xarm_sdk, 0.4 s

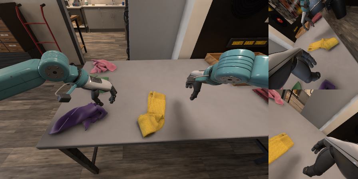R 534 -257 947, 3 -1 -100, 98 -17 3, 61, tips 15 9 124, 21 85 126, 4 85 126. L 482 121 933, 0 0 -100, -46 89 0, 26, tips 15 -26 124, 21 -67 125, 4 -67 125. Base. Head 0 43. Camera 188 0 1279, 73 0 -68, 0 -100 0
right.set_servo_cartesian([534.1, -257.2, 946.5, 178.3, 0.1, 80.1])
right.set_gripper_position(538)
right.move_thumb(15.1, 9.2, 124.5)
right.move_index(21.2, 84.8, 125.6)
right.move_middle(4.0, 85.1, 125.7)
left.set_servo_cartesian([482.4, 120.9, 932.7, 180.0, 0.2, -152.7])
left.set_gripper_position(231)
left.move_thumb(15.0, -26.4, 123.9)
left.move_index(21.3, -67.4, 125.3)
left.move_middle(3.9, -67.5, 125.1)
base.move(0.0, 0.0, 0.0)
head.move(0.0, 42.9)

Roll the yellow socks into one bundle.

right.set_servo_cartesian([514.8, -202.1, 939.0, 176.7, 0.4, 67.9])
right.set_gripper_position(552)
right.move_thumb(15.2, 8.8, 124.4)
right.move_index(21.1, 84.9, 125.5)
right.move_middle(4.0, 85.6, 125.7)
left.set_servo_cartesian([482.4, 120.8, 932.7, 180.0, 0.2, -152.7])
left.set_gripper_position(230)
left.move_thumb(15.1, -27.0, 123.9)
left.move_index(21.4, -67.6, 125.3)
left.move_middle(3.9, -67.6, 125.1)
base.move(0.1, 0.0, 0.0)
